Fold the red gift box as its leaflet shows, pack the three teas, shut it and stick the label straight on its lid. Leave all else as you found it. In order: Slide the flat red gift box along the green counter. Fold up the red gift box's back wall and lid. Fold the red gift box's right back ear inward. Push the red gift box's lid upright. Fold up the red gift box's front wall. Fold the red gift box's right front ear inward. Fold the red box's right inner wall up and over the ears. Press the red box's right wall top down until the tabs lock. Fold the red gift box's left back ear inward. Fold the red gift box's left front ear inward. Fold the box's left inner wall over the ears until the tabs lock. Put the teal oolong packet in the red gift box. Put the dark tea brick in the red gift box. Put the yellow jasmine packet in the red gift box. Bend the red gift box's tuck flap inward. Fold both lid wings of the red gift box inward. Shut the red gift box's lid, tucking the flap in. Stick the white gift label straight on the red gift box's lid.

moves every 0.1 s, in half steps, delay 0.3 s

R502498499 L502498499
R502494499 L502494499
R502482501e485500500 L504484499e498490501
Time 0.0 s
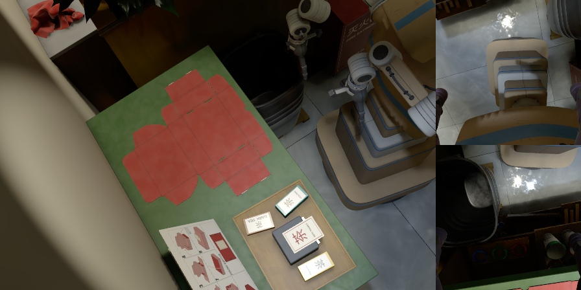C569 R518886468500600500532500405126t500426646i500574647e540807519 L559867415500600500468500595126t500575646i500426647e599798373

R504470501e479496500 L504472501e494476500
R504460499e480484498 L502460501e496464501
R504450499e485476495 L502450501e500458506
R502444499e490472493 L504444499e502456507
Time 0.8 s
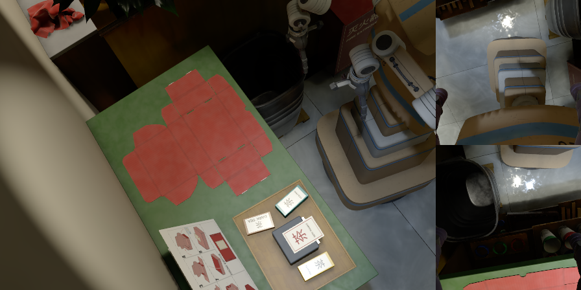C569 R519875468500600500532500405126t500426646i500574647e536802520 L559856415500600500468500595126t500575646i500426647e599788374

R504456499e499460496 L502458501e498460501
R504458499e499460498 L502458499e496462501
R502458501e501460498 L504458499e496462501
R502456501e501458496 L502456499e498460501
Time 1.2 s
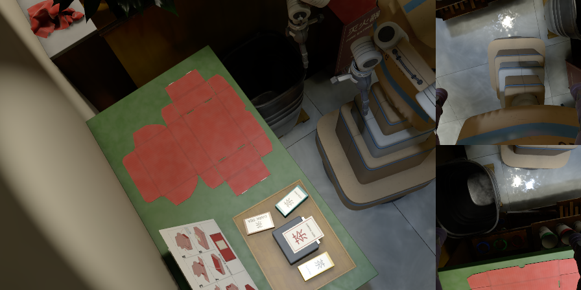C569 R518864468500600500532500405126t500426646i500574647e536793519 L559845415500600500468500595126t500575646i500426647e599779375

R502456499e501460496 L502456501e498460501
R502458499e499460496 L502456501e496462501
R502462499e497462497 L502462499e492464498
R502472499e494470498 L504474499e488472492
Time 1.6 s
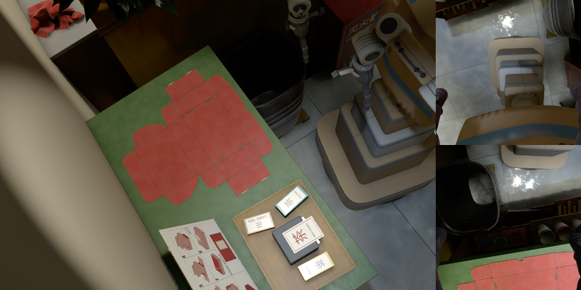C569 R519855469500600500532500405126t500426646i500574647e536784519 L559836415500600500468500595126t500575646i500426647e599770375

R502484501 L504486499e489486495
hold
hold
hold
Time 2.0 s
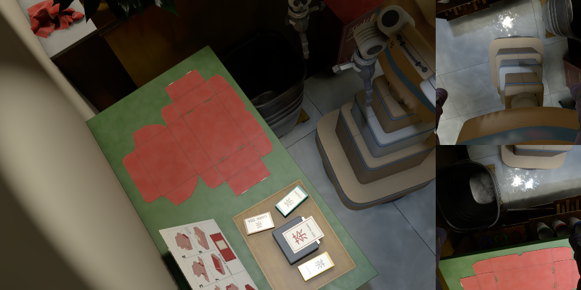C569 R518848468500600500532500405126t500426646i500574647e536776519 L559829415500600500468500595126t500575646i500426647e598762374

hold
R504496499
B500500506
B502499521
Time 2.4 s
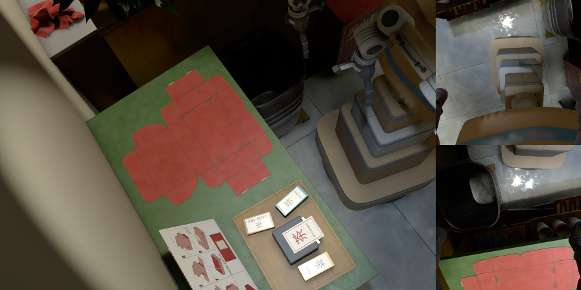C569 R518848469500600500531500405126t500426646i500574647e536776519 L559829415500600500468500595126t500575646i500426647e597761374

B503499538
B504499552
B505498561
B505498564
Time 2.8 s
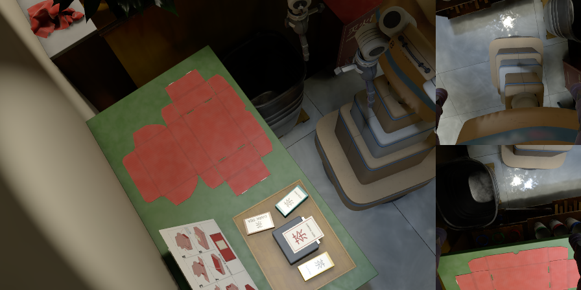C569 R517848464500600500536500407126t500426646i500574647e534775517 L560829413500600500464500593126t500575646i500426647e599761373

B504498558
B503499548
L503496502 B503499535
B501499515
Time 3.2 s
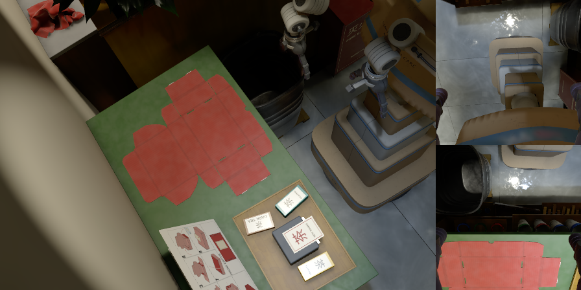C569 R515848446500600500552500414126t500426646i500574647e522775501 L566829402500600500448500586126t500575646i500426647e611761371

hold
hold
hold
hold
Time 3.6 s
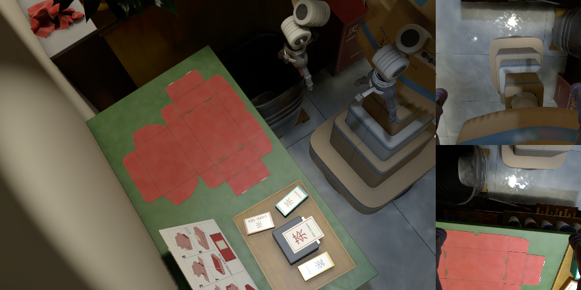C569 R515848437500600500559500419126t500426646i500574647e516775491 L570829398500600500441500581126t500575646i500426647e618761371

hold
R504500498
R506504492497496498500
R507510478492492494500e481524496
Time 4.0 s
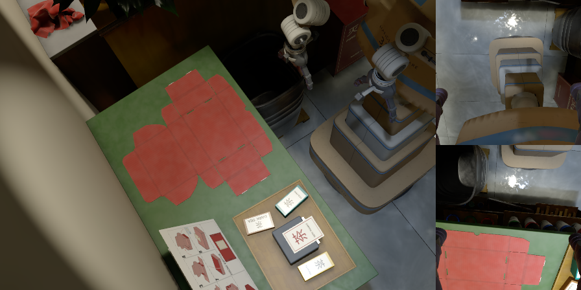C569 R515848437500600500559500419126t500426646i500574647e516775491 L570829398500600500441500581126t500575646i500426647e618761371

R508516467486488493500e470540494
R509522458481488489500e465552498
R509526451475488487500e461562500
R507526444470488487500e457576502
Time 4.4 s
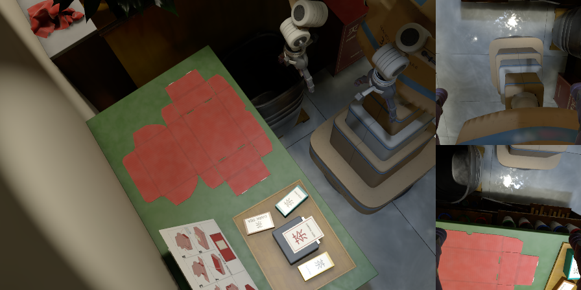C569 R515850434503600496562495421126t500426646i500574647e514778490 L570829398500600500441500581126t500575646i500426647e618761371

R501524442467492485500e457588507
R489526442462498484500e459598513
R475526449461506486500e464606524
R458528459462514488500e471610531
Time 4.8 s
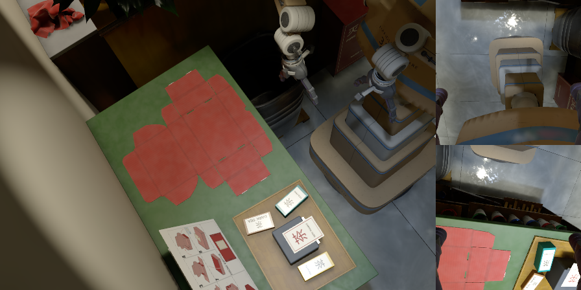C569 R517856422514597478567474430126t500426646i500574647e506791490 L569829398500600500441500581126t500575646i500426647e618761371

R442532472465520491500e480610537
R425538490468528493500e491608545 Le497500501
R411548509473534496500e498606552
R402554530481538499500e509594554
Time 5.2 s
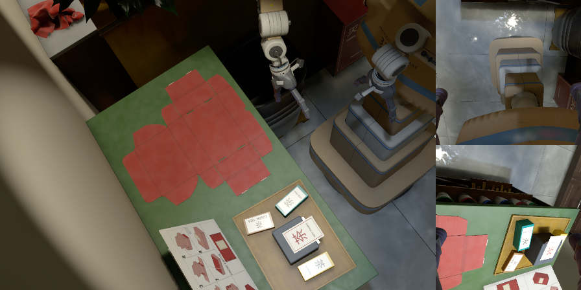C569 R509862411521585452559450437126t500426646i500574647e499813494 L569829398500600500441500581126t500575646i500426647e618761371

R401564549489540502500e516590555
R404566565495540504500e520576555
R415564575502538504500e521558551
R426560580504534505500e522546546
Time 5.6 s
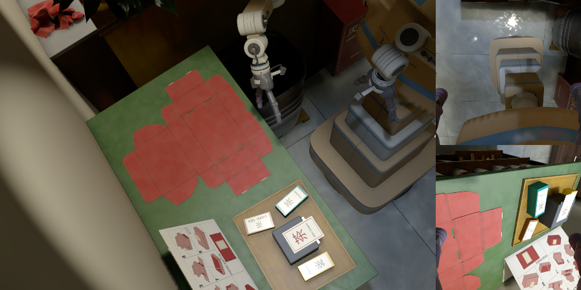C569 R489874414509575435541437434126t500426646i500574647e498835505 L569829399500600500441500581126t500575646i500426647e618761371

R439552575507530505500e522538542
R455542566508524506500e517528531
R468532553507518505500e513520523
R482518534505512503500e508510513
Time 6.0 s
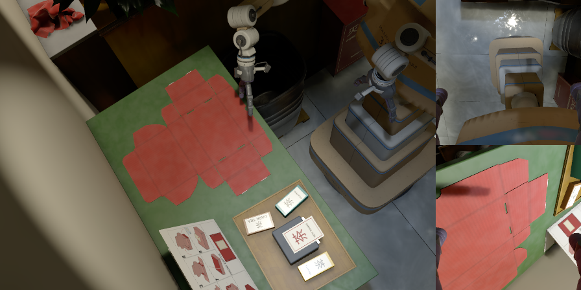C569 R470888431490576435524439425126t500426646i500574647e503848517 L569829399500600500441500581126t500575646i500426647e618761371

R493506517e503504502
hold
hold
hold
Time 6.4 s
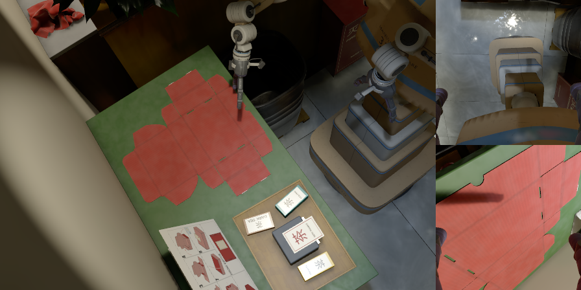C569 R463894441481578441516443420126t500426646i500574647e506853523 L569829399500600500441500581126t500575646i500426647e618761371

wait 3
R506494499
R507492497
R506494499
hold
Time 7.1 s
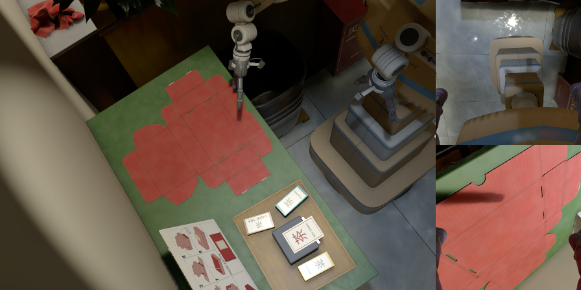C569 R463894441480578441516443419126t500426646i500574647e506853523 L569829399500600500441500581126t500575646i500426647e618761371

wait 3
L502502501502496501500
L499508502502490501500
L493514503502486501500
L489518505504480501500
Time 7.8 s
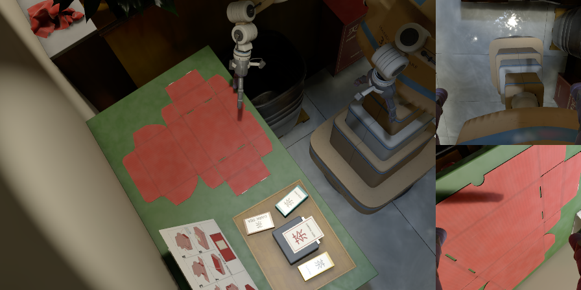C569 R463894441480578441516443419126t500426646i500574647e506853523 L569829399500600500441500581126t500575646i500426647e618761371

L485524507506474502500
L483528508508468503500
L480534511511462502500
L478536514513456502500
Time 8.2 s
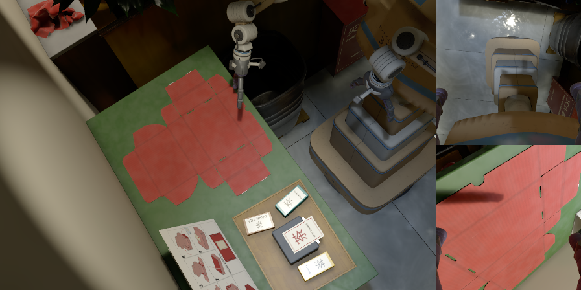C569 R463894441480578441516443419126t500426646i500574647e506853523 L567832399500600502433498574126t500575646i500426647e615764369

L475540519516448501500
L473544525519444501500
L472546530523438499500
L473546532525432495500
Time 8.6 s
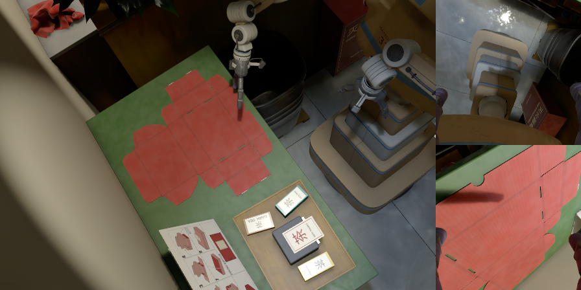C569 R463894441480578441516443419126t500426646i500574647e506853523 L563839401498600508418494556126t500575646i500426647e610770364

L472544537529428493500
L472544541534424489500
L473542542537418484500
L473538542540416481500
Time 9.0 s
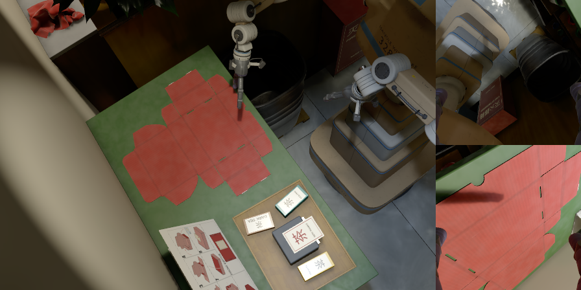C569 R463894441480578441516443419126t500426646i500574647e506853523 L555850409492597522401490508126t500575646i500426647e602782357

L472534544543412476500
L473532542548408470500e485598480
L473530540551406465500e491600482
L472526534553408461500e496596485
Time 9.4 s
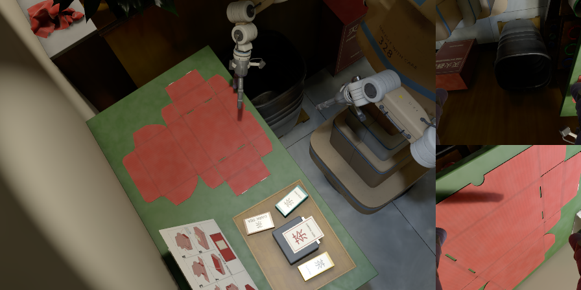C569 R463894441480578441516443419126t500426646i500574647e506853523 L548859418484590540414507449126t500575646i500426647e597799351

L472524530557408456500e505600489
L477522523557410452500e508596496
L478522519559410449500e513594499
L478520511558416450500e518588502
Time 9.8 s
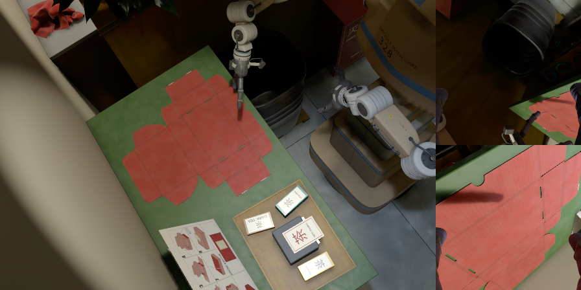C569 R463894441480578441516443419126t500426646i500574647e506853523 L541866428472578556470549418126t500575646i500426647e595819347

L478520504558418450500e521584505
L482522498556424451500e524576507
L486524493557426449500
L488526489556430451500
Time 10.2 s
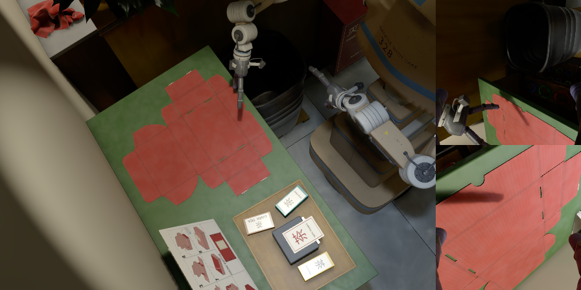C569 R463894441480578441516443419126t500426646i500574647e506853523 L534871432458564564543576451126t500575646i500426647e597839347

L490526486552436456500
L493526485547442460500
L496524485542448463500
L499524484539454468500
